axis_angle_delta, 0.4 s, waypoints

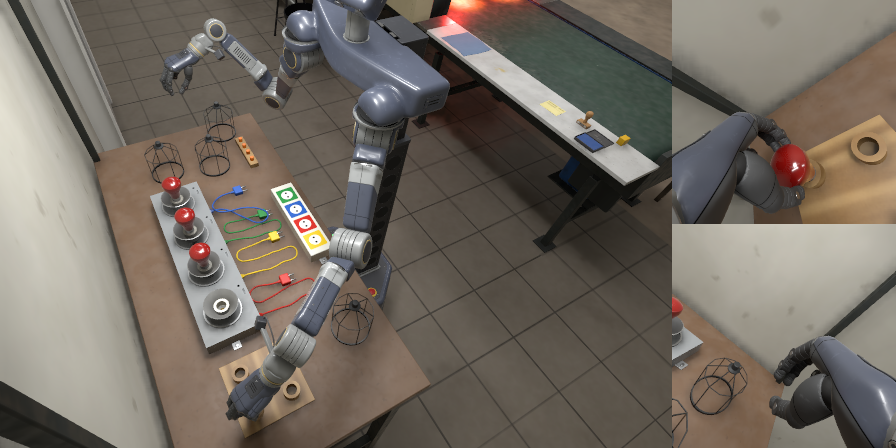R 452 -427 278, 34 5 -94, 93 14 34, 20, tips 15 29 124, 24 65 126, 7 64 125, -10 40 66, -21 39 59. L 594 569 95, 0 0 -100, -99 -11 0, 51, tips 16 -12 125, 24 -78 125, 6 -79 125, -10 -40 60, -21 -41 54. Base. Camera 610 877 1117, -34 -52 -78, -88 48 6

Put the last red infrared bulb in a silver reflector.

right position: 0.0 0.0 0.0; rotation: 1.00 0.01 -0.02 0.1; gripper: 2.1; thumb: 0.1 0.0 0.0; index: 0.0 0.0 0.0; middle: 0.0 0.0 0.0; ring: 0.0 0.0 -0.1; little: 0.0 0.0 0.0
left position: -0.1 -0.1 1.6; gripper: 3.6; thumb: 0.1 -1.8 -0.2; index: -0.1 0.8 -0.1; middle: 0.0 1.0 -0.2; ring: 0.0 -0.1 -0.3; little: 0.0 -0.1 -0.3
